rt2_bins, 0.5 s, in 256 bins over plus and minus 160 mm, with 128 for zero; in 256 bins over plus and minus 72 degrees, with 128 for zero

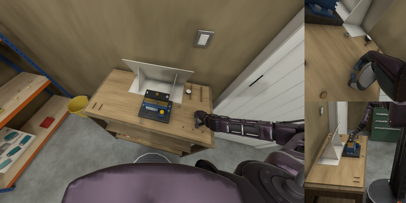R 390 -293 12, 0 0 -100, 100 3 0, 6, tips 14 23 91, 16 46 91, 5 37 62, -8 34 55, -18 33 50. Base. Head 0 57. Camera 120 -3 653, 54 0 -84, 0 -100 0

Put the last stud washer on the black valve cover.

0 128 128 128 128 128 128 255 128 131 127 128 127 127 128 128 126 128 128 125 129 129 126 128 128 128 128 128
